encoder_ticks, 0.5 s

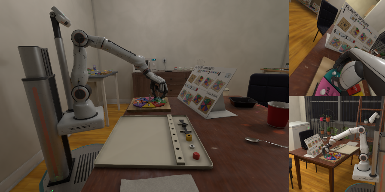R joints 5 1 118 -41 35 40, 608 -92 50, 0 0 -100, 85 -52 0, 30, tips 21 42 176, 34 95 178, 9 91 178, -14 59 88, -31 56 81. Torso joints 286. Base. Camera 214 -1045 336, 27 93 -26, 96 -29 -4
2109,2064,3390,1584,2450,2508,30,21,42,176,34,95,178,9,91,178,-14,59,88,-31,56,81,286,0,0,2048

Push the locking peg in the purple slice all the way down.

2107,2035,3372,1589,2510,2479,28,21,41,176,34,91,178,9,91,178,-14,58,93,-30,56,84,286,0,0,2048
